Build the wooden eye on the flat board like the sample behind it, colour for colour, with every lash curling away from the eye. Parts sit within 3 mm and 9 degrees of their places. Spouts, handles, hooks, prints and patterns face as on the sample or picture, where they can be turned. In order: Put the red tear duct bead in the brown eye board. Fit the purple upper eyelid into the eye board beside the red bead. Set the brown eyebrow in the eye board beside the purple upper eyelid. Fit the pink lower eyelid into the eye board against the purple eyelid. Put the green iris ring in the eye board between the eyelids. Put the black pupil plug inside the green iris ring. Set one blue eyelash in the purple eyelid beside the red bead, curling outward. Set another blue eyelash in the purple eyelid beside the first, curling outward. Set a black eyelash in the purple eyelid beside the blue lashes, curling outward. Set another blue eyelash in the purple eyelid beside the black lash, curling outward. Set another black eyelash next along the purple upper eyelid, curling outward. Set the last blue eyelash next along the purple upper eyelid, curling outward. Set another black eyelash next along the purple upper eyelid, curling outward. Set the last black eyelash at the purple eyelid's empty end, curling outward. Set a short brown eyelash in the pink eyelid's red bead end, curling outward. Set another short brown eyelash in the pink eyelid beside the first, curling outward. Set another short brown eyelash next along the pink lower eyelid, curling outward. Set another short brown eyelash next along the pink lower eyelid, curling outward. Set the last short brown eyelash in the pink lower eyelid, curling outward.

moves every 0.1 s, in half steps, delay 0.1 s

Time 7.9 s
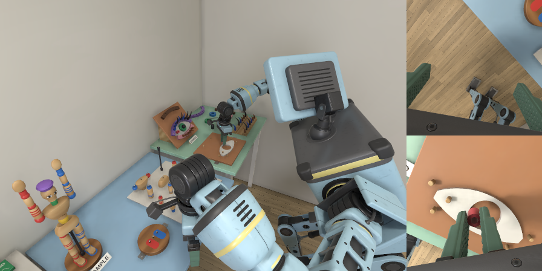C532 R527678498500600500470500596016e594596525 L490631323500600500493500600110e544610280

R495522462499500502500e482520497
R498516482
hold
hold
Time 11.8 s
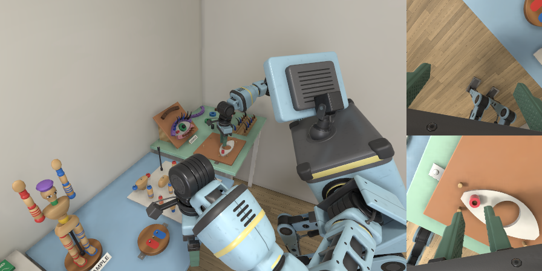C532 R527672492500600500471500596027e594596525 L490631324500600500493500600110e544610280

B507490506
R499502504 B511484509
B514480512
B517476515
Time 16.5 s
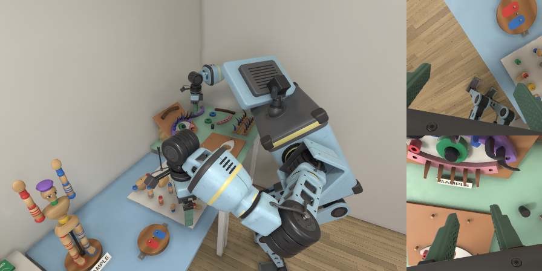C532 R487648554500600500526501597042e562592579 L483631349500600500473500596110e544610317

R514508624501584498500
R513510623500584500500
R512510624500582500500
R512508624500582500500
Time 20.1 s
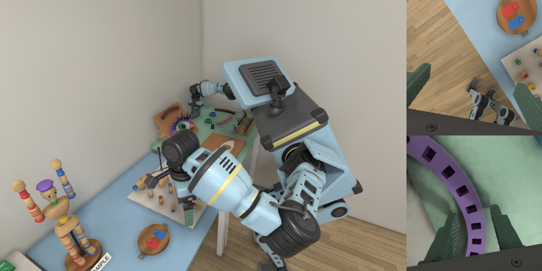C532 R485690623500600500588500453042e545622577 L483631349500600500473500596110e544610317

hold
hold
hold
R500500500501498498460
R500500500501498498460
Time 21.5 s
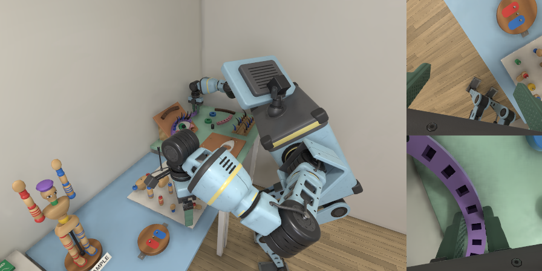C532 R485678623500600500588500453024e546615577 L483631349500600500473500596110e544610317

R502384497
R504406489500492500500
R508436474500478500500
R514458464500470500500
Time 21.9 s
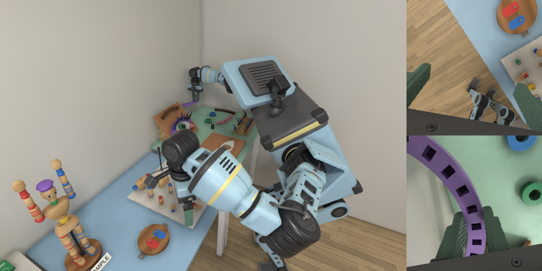C532 R485656621500600500591500458024e549605576 L483631349500600500473500596110e544610317

R515464458500466500500
R517472445498456499500
R523480432498446499500
R528484424500438500500
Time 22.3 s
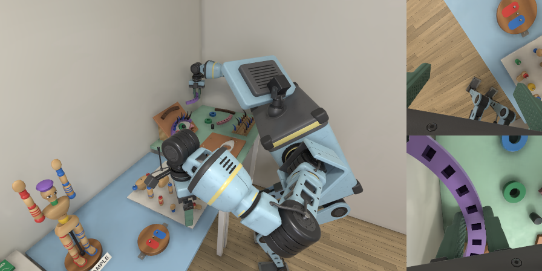C532 R489649611500600500599500487024e562597581 L483631349500600500473500596110e544610317

R532488408500426500500
R535492395498414499500
R538494390498410499500
R539494388498408499500
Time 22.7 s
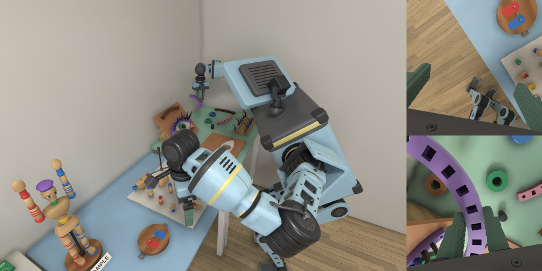C532 R496646590500600500589500545024e575597586 L483631349500600500473500596110e544610317

R537492387498408499500
R536492389499410497500
R538494390499410497500
R537494387498408499500
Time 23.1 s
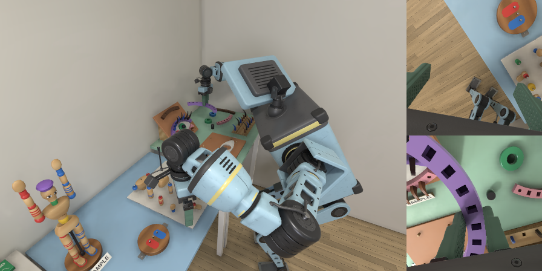C532 R505645566500600501540499592024e579597587 L483631349500600500473500596110e544610317

R537492387498408499500
R537492387501410498500
R537494387501410498500
R537498387498408499500
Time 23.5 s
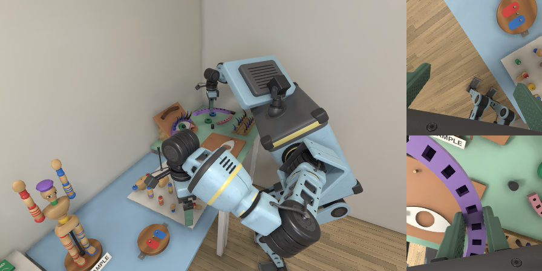C532 R513643542500600501472499596024e576591584 L483631349500600500473500596110e544610317

R536506389497410498500
R534518397499416497500e457478471
R527540416499432497500
R518564441498454499500
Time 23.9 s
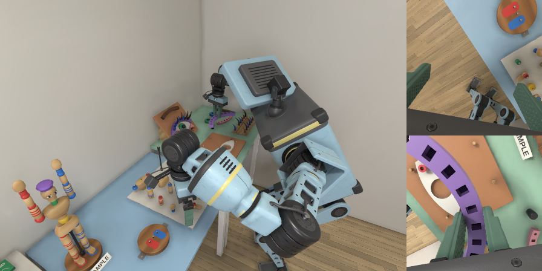C532 R521645519499600502420499560024e568587578 L483631349500600500473500596110e544610317

R508592470498478499500
R501610491
R498614499498498499500
R500606500e462540501
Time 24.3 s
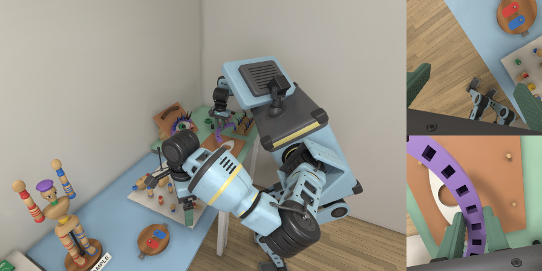C532 R522666514500600501412500547024e560591577 L483631349500600500473500596110e544610317

R500582500
R500552500
R500524500
hold
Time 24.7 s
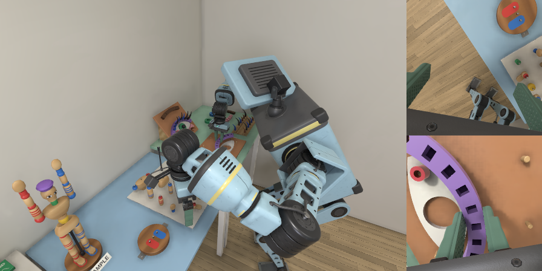C532 R522682514500600500411500546024e555596577 L483631349500600500473500596110e544610317

hold
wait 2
R500500500
R502504501
R503508502
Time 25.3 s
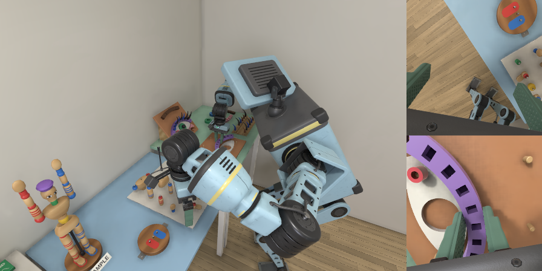C532 R523682514500600500411500547024e555597577 L483631349500600500473500596110e544610317

R503510502
R502510501
R501510498
R500512500
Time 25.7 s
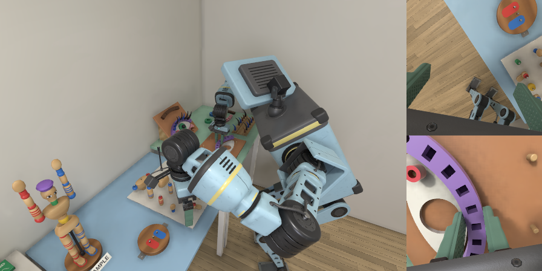C532 R523685514500600500412500547024e554597577 L483631349500600500473500596110e544610317

R500512500
R500512500
R500510500
R500510500
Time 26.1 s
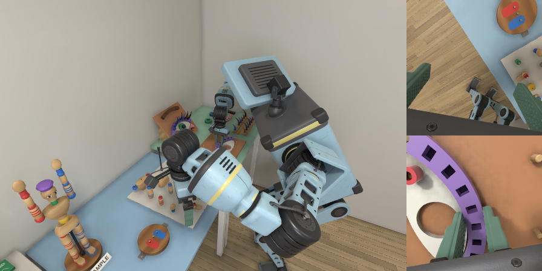C532 R523687514500600500411500546024e553598576 L483631349500600500473500596110e544610317

R500512500
R500500500
hold
hold
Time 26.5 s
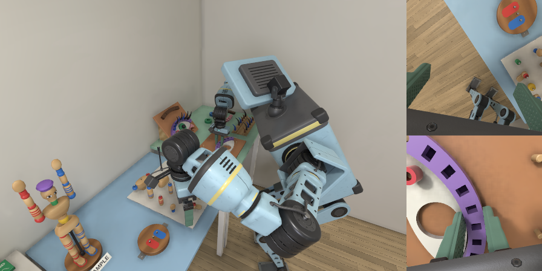C532 R523687514500600500411500547024e553598576 L483631349500600500473500596110e544610317

hold
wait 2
R500500500500500500510
R500500500500500500509
hold
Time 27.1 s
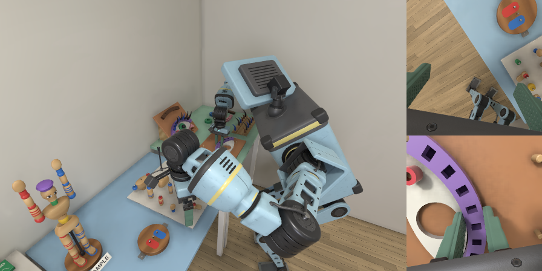C532 R523687514500600500411500547026e553598576 L483631349500600500473500596110e544610317

hold
R501498503500502500500
R502482513500506500500
R505462531500512500500
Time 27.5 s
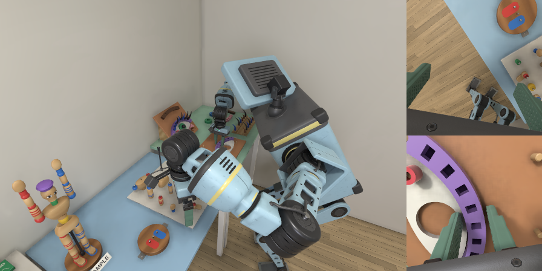C532 R523686515500600500412500548033e555598577 L483631349500600500473500596110e544610317

R512460564500522500500
R518470598500534500534
R520484618500542500500
R522494623500544500500
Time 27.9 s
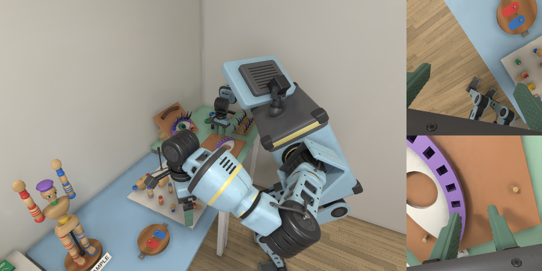C532 R526679534500600500426500567050e577606590 L483631349500600500473500596110e544610317

R522498623501546498500
R523502621501546498500
R523504621503544499500e583628504
R523504624503544499500e568606490
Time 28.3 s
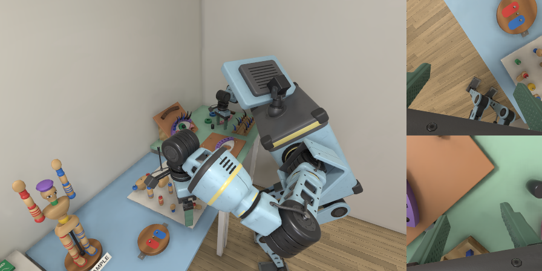C532 R531679560500600499453501588067e599634595 L483631349500600500473500596110e544610317

R525502625501546498500e555580485
R523502624501546498500e542550487
R521502625503546499500e533522491
R521502625503546499500e525498496
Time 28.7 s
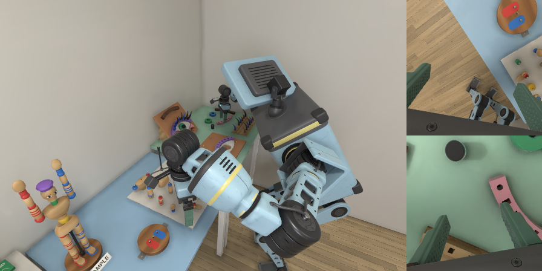C532 R536679587500600499485501599067e610646592 L483631349500600500473500596110e544610317

R522500626503544499500e517494498
R522500626503544499500e504496500
R522500626503546499500e496492502
R522502623503546499500e490482506
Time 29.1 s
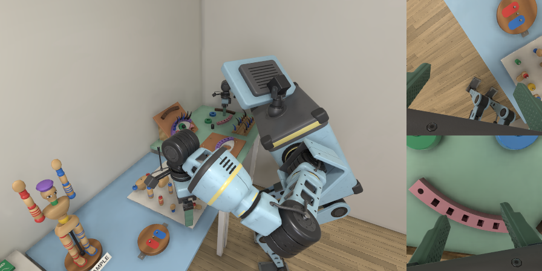C532 R541679614500600499519501598067e611645592 L483631349500600500473500596110e544610317

R520504618503542499500
R518508609503538499500
R513514581503530499500
R509518553503520499500
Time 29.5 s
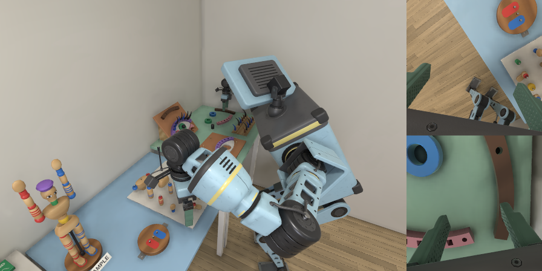C532 R545682636500600499545501589067e607640594 L483631349500600500473500596110e544610317

R503510527
R499502509
hold
R499500502
hold
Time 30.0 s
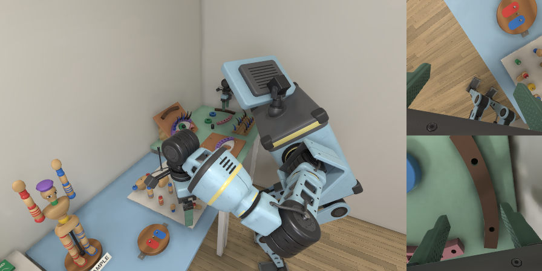C532 R545683639500600500549500587067e606639594 L483631349500600500473500596110e544610317

R501512503502502501500
R504526505
R504532505
R503528502500500500496
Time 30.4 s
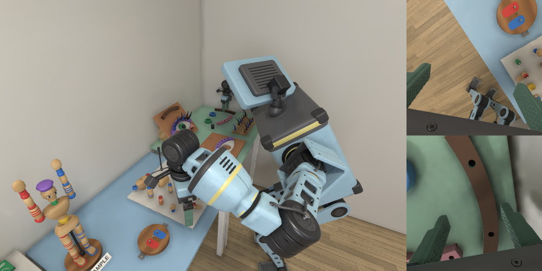C532 R546688640500600500549500587067e607640594 L483631349500600500473500596110e544610317

R500520500
R500512500500500500460
R499504502500500500460
R500500500500500500460
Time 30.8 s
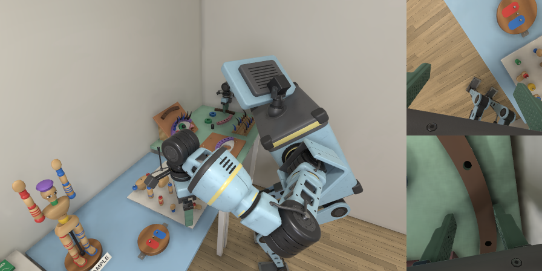C532 R546690640500600500549500587035e607641594 L483631349500600500473500596110e544610317

R500500500500500500465
hold
hold
R500498500
R499476497
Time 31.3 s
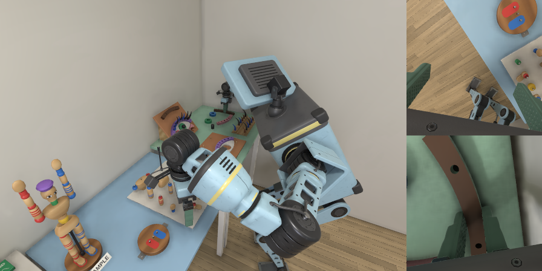C532 R546690640500600500549500587022e607641594 L483631349500600500473500596110e544610317

R499450490500498500500
R489440464500486500500
R478444434498474499500
R467460409498464499500
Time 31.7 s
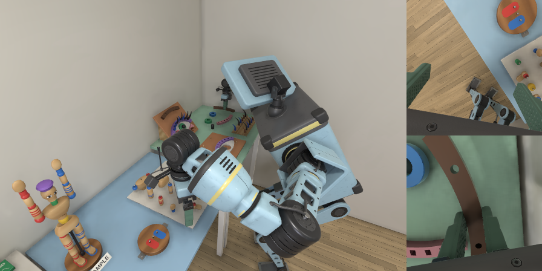C532 R543679632500600500540500592022e608641594 L483631349500600500473500596110e544610317

R461478392500458500500
R460494385500454500500e502494501
R458500384498454499500
R457502383498454499500
